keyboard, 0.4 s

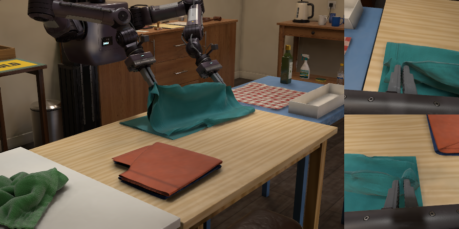R -76 408 1669, 48 77 -43, -66 0 -75, 9. L 212 476 1896, 56 67 -49, -66 0 -75, 4. Base. Camera 582, 0 30 95, 100 1 0

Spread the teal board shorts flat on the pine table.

R> a23 f35 w20 k4 l5 x4 L> a10 f19 w9 k5 l5 x4
